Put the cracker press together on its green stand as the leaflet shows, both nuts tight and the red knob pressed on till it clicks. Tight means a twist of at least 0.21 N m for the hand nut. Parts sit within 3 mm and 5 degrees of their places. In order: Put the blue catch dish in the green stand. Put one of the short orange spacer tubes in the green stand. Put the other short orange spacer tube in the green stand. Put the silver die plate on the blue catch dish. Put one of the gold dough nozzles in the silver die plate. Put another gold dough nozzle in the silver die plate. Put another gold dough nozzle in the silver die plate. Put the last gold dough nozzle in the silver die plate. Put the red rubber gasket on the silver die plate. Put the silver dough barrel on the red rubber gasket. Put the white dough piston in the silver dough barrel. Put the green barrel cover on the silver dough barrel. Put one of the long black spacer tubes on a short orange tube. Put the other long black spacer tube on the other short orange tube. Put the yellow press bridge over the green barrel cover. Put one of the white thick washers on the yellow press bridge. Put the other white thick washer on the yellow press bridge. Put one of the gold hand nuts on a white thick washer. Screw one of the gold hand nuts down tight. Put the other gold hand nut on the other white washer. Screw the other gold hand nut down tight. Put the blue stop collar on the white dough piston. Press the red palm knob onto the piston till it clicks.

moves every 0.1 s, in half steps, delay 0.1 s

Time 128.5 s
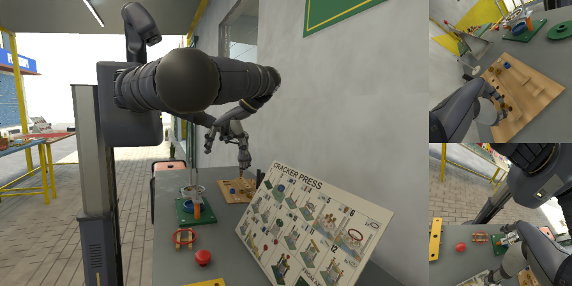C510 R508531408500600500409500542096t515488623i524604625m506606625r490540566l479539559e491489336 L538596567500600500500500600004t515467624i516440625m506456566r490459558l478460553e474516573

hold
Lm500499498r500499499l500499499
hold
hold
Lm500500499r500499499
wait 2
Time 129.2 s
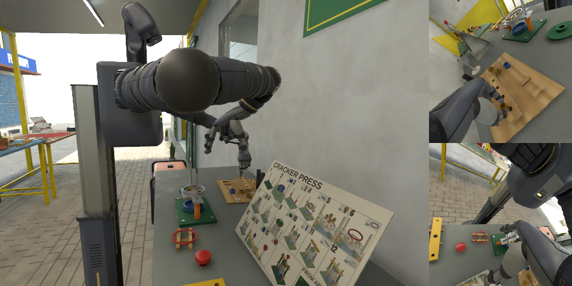C510 R508531408500600500409500542096t515488623i524604625m506606625r490540566l479539559e491489336 L538596567500600500500500600005t515467624i516440625m507455563r490458556l478458551e474516573

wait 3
L496486496500502500500
L489470487500508500500
L479462472500516500500
L468462457500524498500
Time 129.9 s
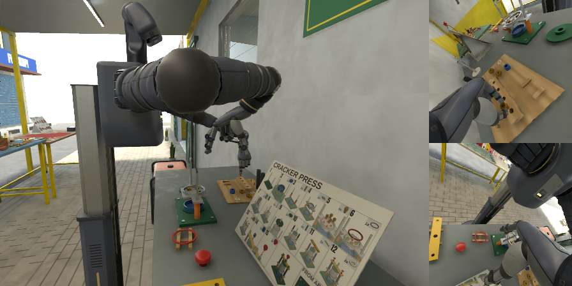C510 R508531408500600500409500542096t515488623i524604625m506606625r490540566l479539559e491489336 L537593566500600500503500600005t515467624i516440625m507455563r490458556l478458551e472514575

L461464444500530498500
L458468437500534500500e482472520
L456472435500536502500
L456476433498536500500
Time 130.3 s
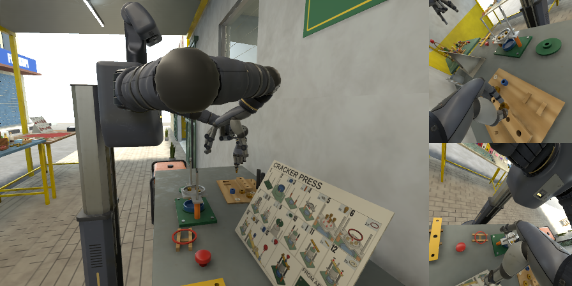C510 R508530408500600500409500542096t515488623i524604625m506606625r490540566l479539559e491489336 L529585554501600500525499597005t515467624i516440625m507455563r490458556l478458551e466508581

L454478433498536500500
L454480435500538500500
L454482435500538500500
L454484433498536502500
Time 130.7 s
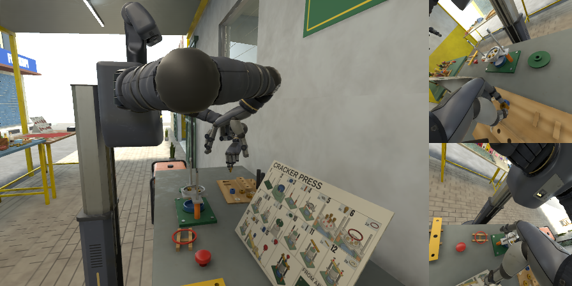C510 R508531408500600500409500542096t515488623i524604625m506606625r490540566l479539559e491489336 L519580540502600500551499586005t515467624i516440625m507455563r490458556l478458551e465505583

L454486433498536502500e515492491
L454486433498536500500e519494488
L456486433500536500500e524494484
L454490433500536500500
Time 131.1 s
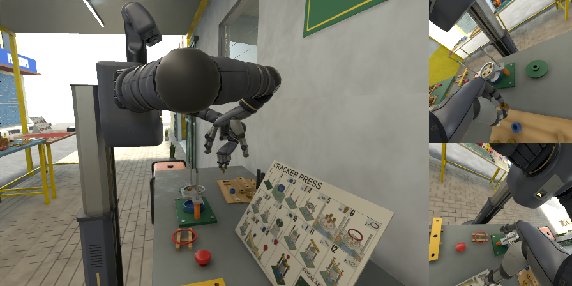C510 R508530408500600500409500542096t515488623i524604625m506606625r490540566l479539559e491489336 L509577525502600499573499568005t515467624i516440625m507455563r490458556l478458551e468504581

L454490433498536500500
L456490435498536502500
L456492435500536502500
L454494433500536500500
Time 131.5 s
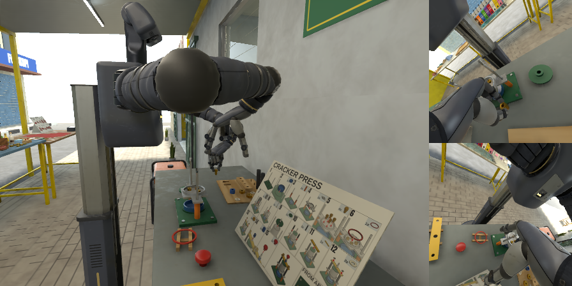C510 R508531408500600500409500542096t515488623i524604625m506606625r490540566l479539559e491489336 L499574510501600498589500546005t515467624i516440625m507455563r490458556l478458551e475505576

L454494433498538500500e541504456
L454496433498538500500e543502450
L454498433498536500500
L454500435498536502500
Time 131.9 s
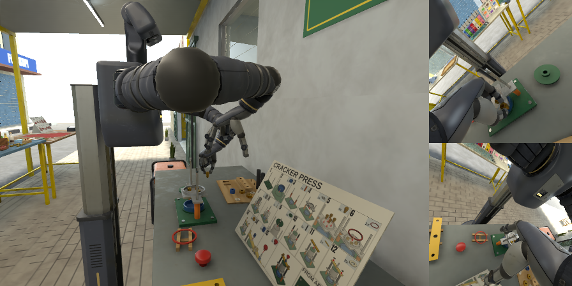C510 R508530408500600500409500542096t515488623i524604625m506606625r490540566l479539559e491489336 L490573495501600497598499518005t515467624i516440625m507455563r490458556l478458551e484506566

L456502435500536502500
L456506435500534500500
L458514439498532500500
L463522446498530500500
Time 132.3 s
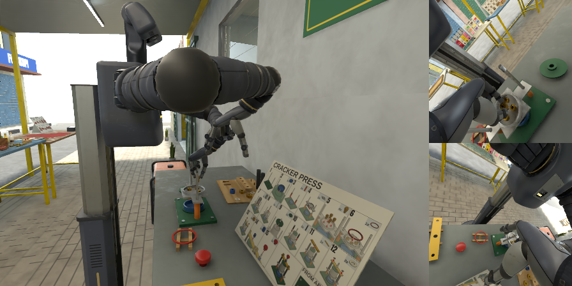C510 R508531408500600500409500542096t515488623i524604625m506606625r490540566l479539559e491489336 L481574482500600497600500494005t515467624i516440625m507455563r490458556l478458551e493510551

L476528463498520500500e515516447
L488528483500510500500
L496518496500504500500
hold
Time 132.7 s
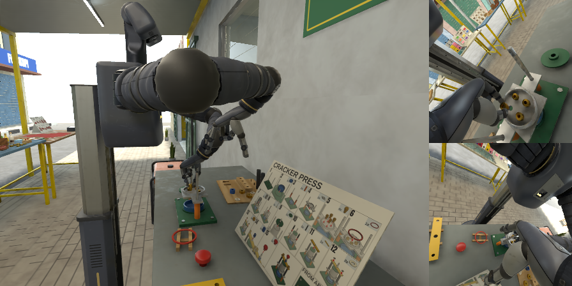C510 R508531408500600500409500542096t515488623i524604625m506606625r490540566l479539559e491489336 L474580472499600496597500475005t515467624i516440625m507455563r490458556l478458551e496514539

hold
hold
hold
hold
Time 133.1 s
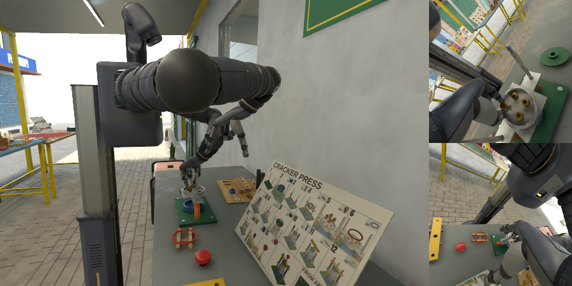C510 R508530408500600500409500542096t515488623i524604625m506606625r490540566l479539559e491489336 L474581472499600496597500475005t515467624i516440625m507455563r490458556l478458551e496514539

hold
hold
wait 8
L498502500502500502500
L498506502504500502500
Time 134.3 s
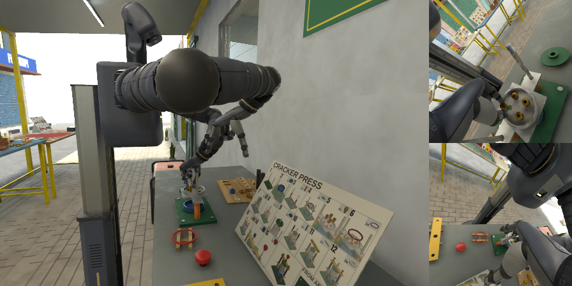C510 R508531408500600500409500542096t515488623i524604625m506606625r490540566l479539559e491489336 L474581472499600496597500475005t515467624i516440625m507455563r490458556l478458551e496514539

L500512502
L500514500
L500510500
hold
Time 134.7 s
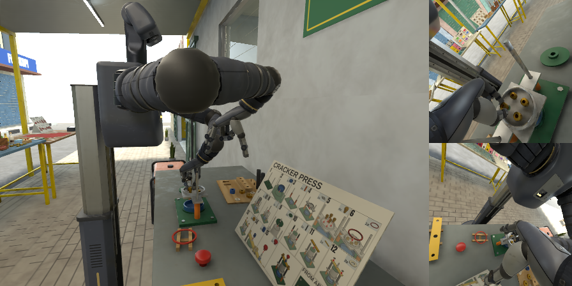C510 R508531408500600500409500542096t515488623i524604625m506606625r490540566l479539559e491489336 L474583472498600498597501475005t515467624i516440625m507455563r490458556l478458551e496515538

hold
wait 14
L498504500
L500510500
L500514500
